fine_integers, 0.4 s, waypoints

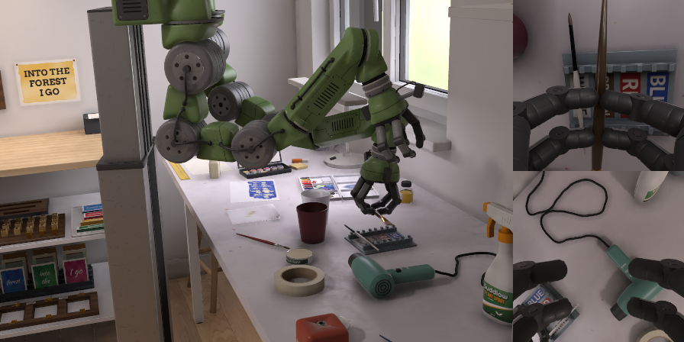R 527 -322 283, 40 -12 -91, -49 -87 -10, 46, tips 18 -31 131, 18 31 131, -18 31 131, -18 -31 131. L 494 -99 79, -15 7 -99, 97 19 -14, 1, tips 17 8 131, 18 -8 132, -18 -9 130, -18 10 130. Base. Camera 170 -1657 649, 2 96 -27, 100 -4 -5
52665,-32218,28293,29487,-8117,6670,4585,1832,-3109,13092,1842,3076,13084,-1842,3141,13079,-1842,-3105,13103,49365,-9939,7895,-18977,-22894,624,54,1664,848,13099,1842,-806,13170,-1842,-939,13014,-1842,971,13008,0,0,0

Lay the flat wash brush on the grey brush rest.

52653,-32205,28298,29491,-8113,6657,4596,1833,-3067,13027,1842,3099,13092,-1842,3163,13071,-1842,-3142,13111,49338,-11404,6024,-18090,-23247,2377,0,1863,-1052,11000,1742,1901,11031,-1942,2061,10514,-1892,-1929,10604,-21,-3,1
